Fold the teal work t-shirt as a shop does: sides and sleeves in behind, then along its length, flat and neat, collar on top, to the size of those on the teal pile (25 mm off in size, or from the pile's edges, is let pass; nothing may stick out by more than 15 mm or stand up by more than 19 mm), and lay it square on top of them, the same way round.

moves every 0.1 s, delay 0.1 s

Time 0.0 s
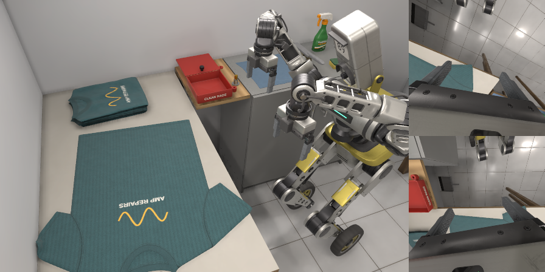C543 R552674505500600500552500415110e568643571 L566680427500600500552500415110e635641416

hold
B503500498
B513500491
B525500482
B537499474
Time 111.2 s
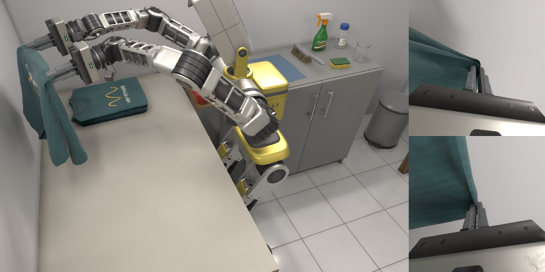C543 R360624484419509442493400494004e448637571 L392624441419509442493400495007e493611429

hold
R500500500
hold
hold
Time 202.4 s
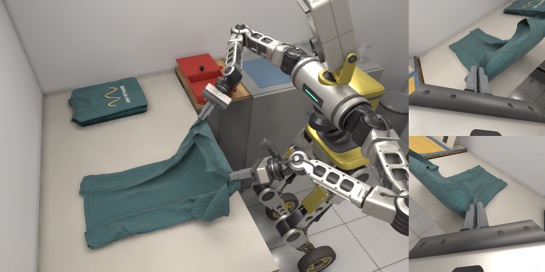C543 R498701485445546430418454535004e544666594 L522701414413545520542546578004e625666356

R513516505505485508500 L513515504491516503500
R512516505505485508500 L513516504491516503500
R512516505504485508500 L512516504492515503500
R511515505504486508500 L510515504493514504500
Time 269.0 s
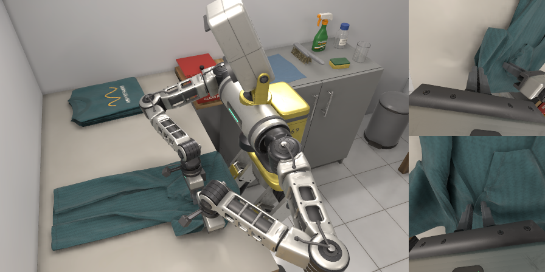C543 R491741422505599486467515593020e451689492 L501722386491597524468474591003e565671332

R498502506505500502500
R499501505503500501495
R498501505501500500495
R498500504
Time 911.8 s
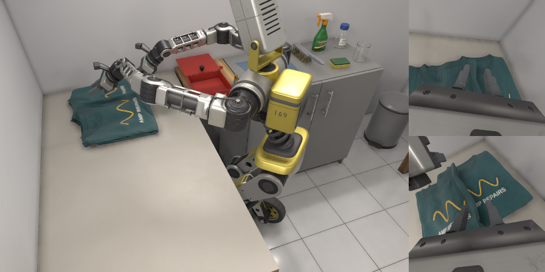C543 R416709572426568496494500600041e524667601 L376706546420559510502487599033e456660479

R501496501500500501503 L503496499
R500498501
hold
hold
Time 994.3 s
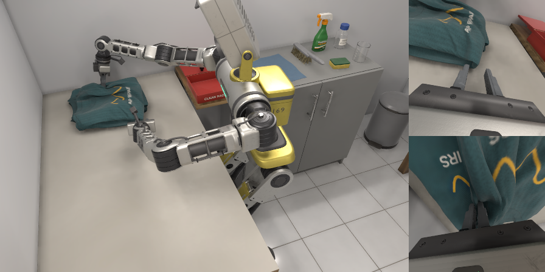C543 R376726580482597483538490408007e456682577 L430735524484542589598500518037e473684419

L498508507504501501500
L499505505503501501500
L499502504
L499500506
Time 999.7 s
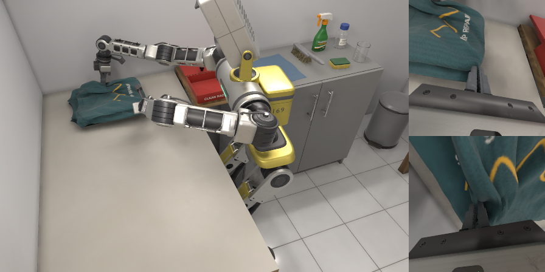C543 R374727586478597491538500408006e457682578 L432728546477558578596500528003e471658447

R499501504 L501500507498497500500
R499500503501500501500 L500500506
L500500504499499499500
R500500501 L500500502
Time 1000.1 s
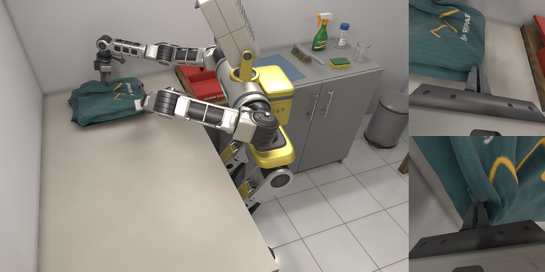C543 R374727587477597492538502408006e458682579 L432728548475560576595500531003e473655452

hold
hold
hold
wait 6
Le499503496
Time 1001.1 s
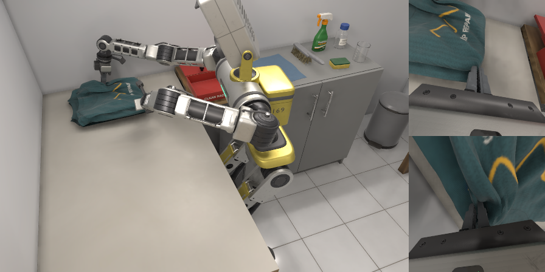C543 R374727587477597492538502408006e458682579 L433727548475561576595500531003e473655453

hold
hold
Le499503497
hold
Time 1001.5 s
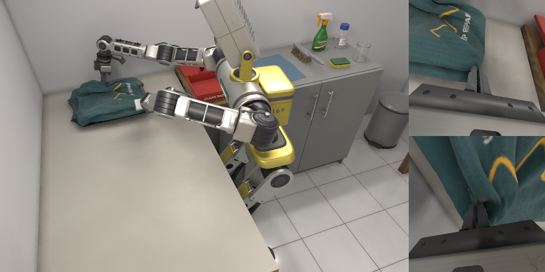C543 R374727587477597492538502408006e458682579 L433728548475561576595500531003e472656451

L500500500e498506496
Le498506496
Le498507495
Le498508494
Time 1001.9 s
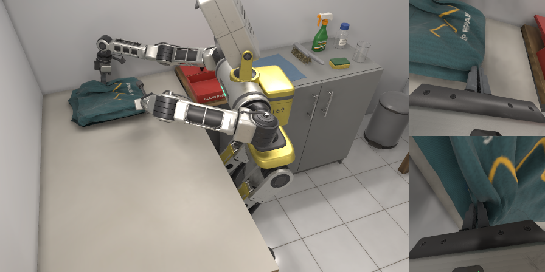C543 R374727587477597492538502408006e458682579 L433728548475561576595500531003e471659449

Le497512494
L500500500e497516491
Le497522488
Re500500500 L500500500e498526488
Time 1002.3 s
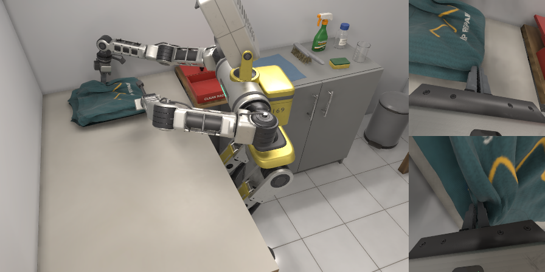C543 R374727587477597492538502408006e458682579 L433727549475561576595500531003e470666445

Le500529488
Le502534489
Le504535492
Le506535495
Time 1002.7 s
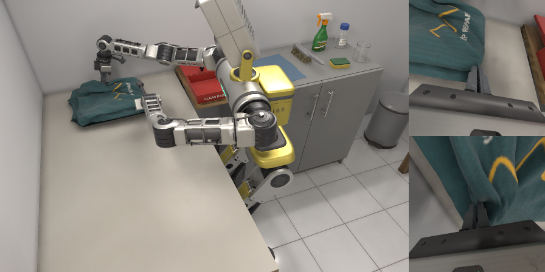C543 R374727587477597492538502408006e458682579 L433728549475561576595500531003e471680441

Le506527498
R499500501501500500500 L499500501
R499500502 L499500502
R499500503501500501500 L500501503500499500500
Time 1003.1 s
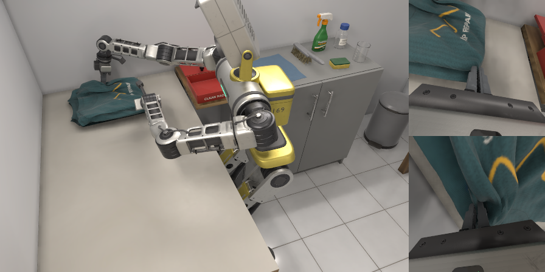C543 R374727588477597493538503408006e457682579 L432728549475561576595500531003e472687440

R498500504502500501500 L500501504
R498501505502500501500 L500501505500498500500
R498501505502500502500 L499501506
R498501507503500502500 L499501507499499500500
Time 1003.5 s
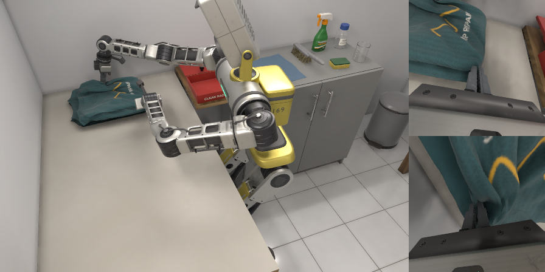C543 R373727590475597496538506408006e458682579 L432728551474561575594500533003e473687443

R497501507503500502500 L499501508499498500500
R497502507503500502500 L498502507
R497503507503500502500 L499502507500498500500
R497503507504500502500 L498503507
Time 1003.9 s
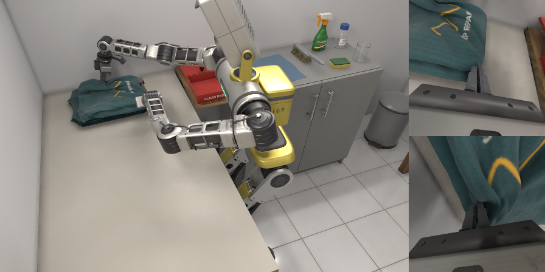C543 R372728593472596500538511408006e458683580 L432729554472561574594500535003e473687447

R497503506504500502500 L499502507500499500500
R497503506503500502500 L499502506500498499500
R498502505502500502500 L499502505
R499502505502500501500 L499502504500499500500
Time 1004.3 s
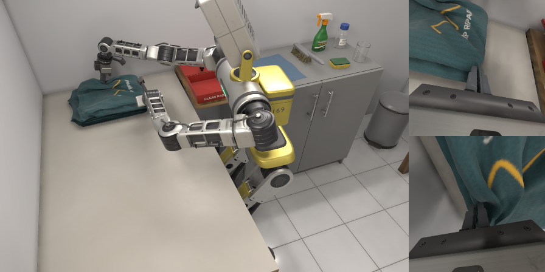C543 R371729595470595504538516409006e459684580 L431730557471561573593500537003e474687450

R499501504502500501500 L499502503
hold
R499501501 L500501501
hold
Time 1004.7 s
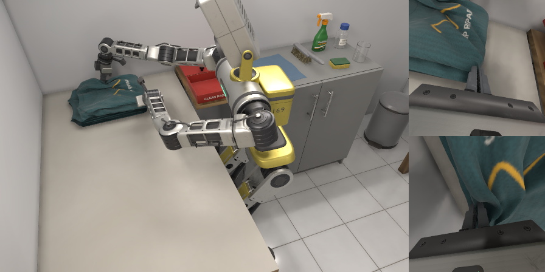C543 R371730596469595506538518409006e459684580 L431730558470561573593500538003e474688451

hold
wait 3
R499500503500500500507
R498500505500500500513
R498500504
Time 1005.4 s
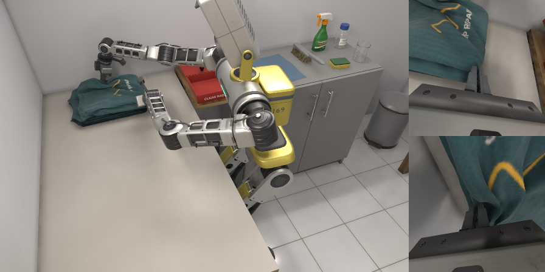C543 R371730597469595505538518409019e458683579 L431730558470561573593500538003e474688451

R499499502
R500497502
R500496501
R502492500
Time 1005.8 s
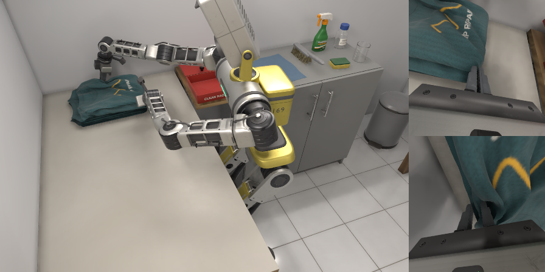C543 R370729598469595506538518409019e458682579 L431730558470561573593500538003e474688451

R503488500
R505483501
R507479500500501499504
R511476500e507495514
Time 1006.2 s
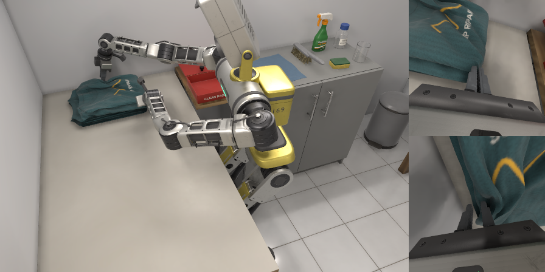C543 R372723598469595506538518409019e459681582 L431730558470561573593500537003e474688451

R514472500500500498509
R517471500500500497500 L500500501499499500500
R519471498499500497506
R522473497499500497500 L500501500500500500500
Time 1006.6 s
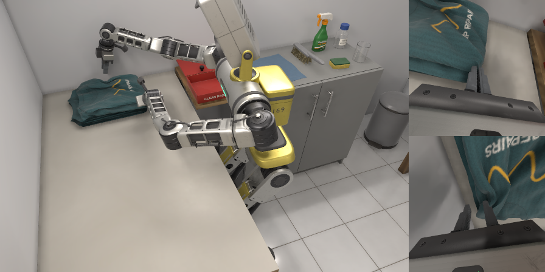C543 R379710597472596506538517409034e463679589 L431730558470562573592500538003e474687451

R524475497500501497509
R526477497500501496500 L500500500
R527478496500500495510
R528481495500500495500
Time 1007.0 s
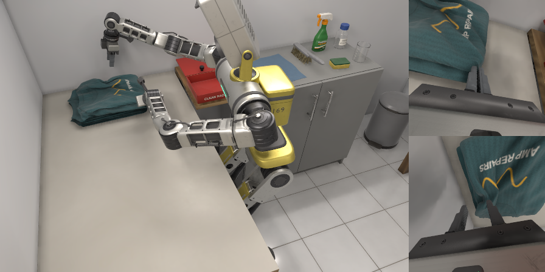C543 R390699596477597506538515408053e468677594 L431730558470562573593500538003e474687451

R528484494500501495509e512494513
R526488495500501496500e513493514
R523492495500500496506e511492512
R518496496499500496500e509494509
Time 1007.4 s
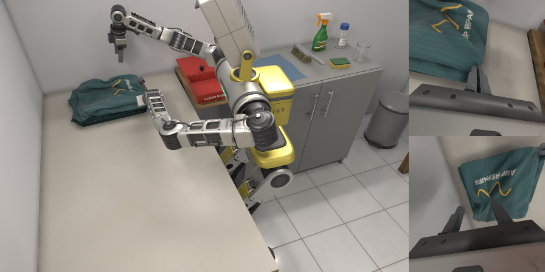C543 R401693594483598507538513408068e473675600 L431730558470562573593500538003e474688451

R514497497
R509498497500500498500
R506499498
hold
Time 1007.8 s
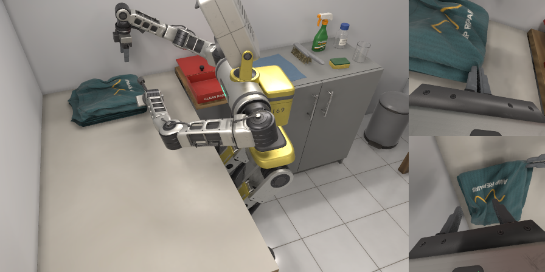C543 R407691592487599507538511408068e475674602 L431730558470562573593500538003e474688451

hold
hold
hold
R499500500e503497502 L499501502
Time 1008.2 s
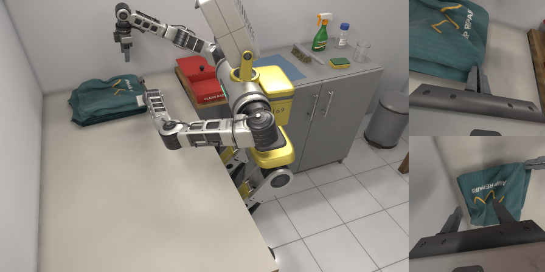C543 R407691592487599506538511408068e475674602 L431730558470562573593500538003e474688451

R499500500500498501500e504494504 L498502504
R498500500501496501500e504496503 L499502505
R497500500502494501500 L499501504500500500510
R496501499502491502500 L499501502500500500509
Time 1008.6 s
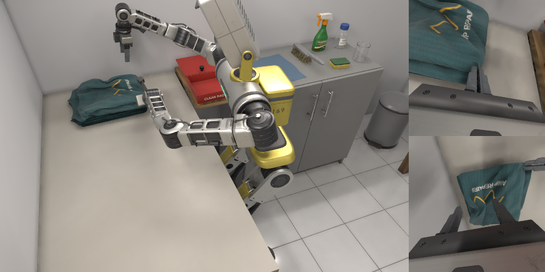C543 R406691592485599507543513411068e476672603 L430730559470562573593500538013e475688453

R495502499503489502500 L500501501500500500505
R494502499504487503500 L501500501
R493502498504485504500 L501500500
R493502499504484503500 L501499500
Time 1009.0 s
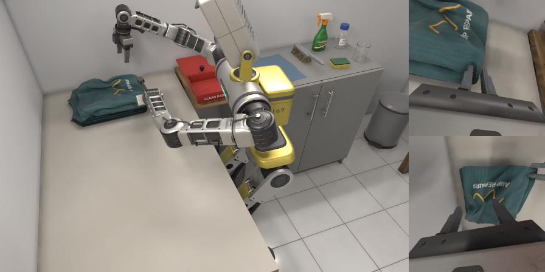C543 R404692591479597509559520422068e477673603 L431731560470562573593500538019e475688453

R493502499505483503500 L501499499
R492503498506483504500 L501498497
R492503498506483504500 L501497496
R492502499506483503500 L501495495
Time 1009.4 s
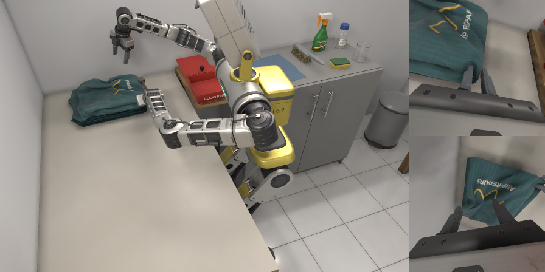C543 R400693590471595511576529442068e478673604 L431730559470562573593500538018e474687452

R493502499506483503500 L501494493
R493502498506484504500 L501493492501500500500
R492502498506484504497 L502492491
R492502498507484503497 L501491490501499500500
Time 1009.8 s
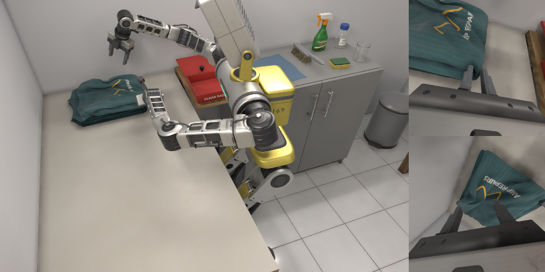C543 R397694590464593511586538466065e479674605 L432727555470561573593500538018e473686447

R492502498507484503500 L500490488501499501500
R492502498507484503500 L500489487502500501500
R493502499508484504500 L499487486
R493502499508484504500 L498487485502499500500
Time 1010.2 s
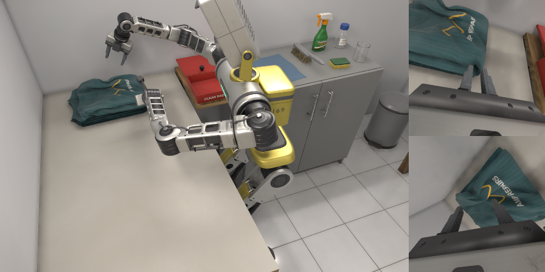C543 R394695589456589512589545493065e480674605 L432722549469559574592500539018e472685440

R493502498508484503500 L497487484503499501500
R492502498508485503500 L496486484503499502500
R492502498508485504500 L495486484503499502500
R492502499509485504500 L495487484503499501500
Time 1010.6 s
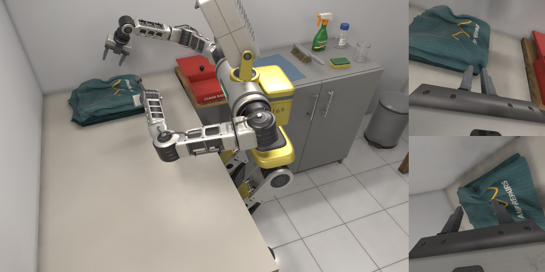C543 R390696588449585512585548520065e481675606 L430715542466555576591501540018e471684432

R492503499509485503500 L495487484503499501500
R493503498509485503500 L494487484504499502500
R493502499509485504497e504498503 L493487484504499502500
R492502498509485504500e504497503 L492488484504499501500
